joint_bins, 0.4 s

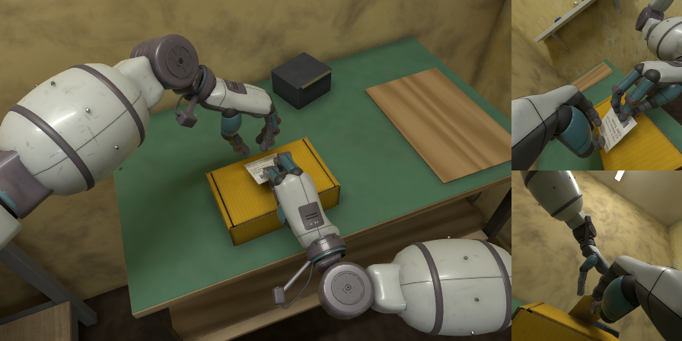R joints 56 28 -81 112 117 72 -82, 666 79 124, 91 17 -38, 39 0 92, 0, tips 21 47 153, 29 62 154, 5 66 154. L joints 94 43 -80 90 102 -59 -41, 739 101 141, 0 0 -100, -17 99 0, 19, tips 21 -38 153, 30 -78 154, 6 -78 154. Torso joints 509. Base. Camera 197 147 710, 64 -5 -77, -20 -97 -10

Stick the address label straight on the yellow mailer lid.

125 129 123 125 121 131 135 0 128 127 129 128 127 128 128 128 128 121 121 126 122 123 134 126 42 128 128 128 128 128 128 128 128 128 128 128 128 128
